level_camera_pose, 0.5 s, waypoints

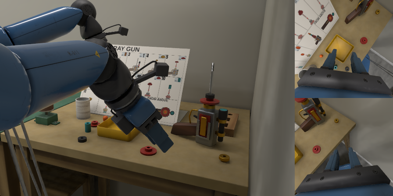R 33 239 520, 54 78 30, 48 0 -88, 31. L -96 180 815, 41 91 3, 7 1 -100, 46. Base. Camera 356, 1 27 96, 100 -2 0
R508560380554578530548500412031 L476545454541591503507501400046 B500500500

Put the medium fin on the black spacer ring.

R509560380554579530548500412031 L477545454540591503507500400046 B440510473
